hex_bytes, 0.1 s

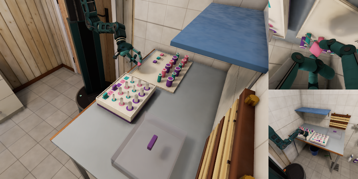R 39 519 804, 68 69 -24, 50 -20 84, 34, tips 0 30 106, 19 11 153, -20 12 153. Base. Camera 1468, 3 68 73, 100 -4 0

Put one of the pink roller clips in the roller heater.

7CD7867CC80B7C799BE00800800800800800800800800800800800800
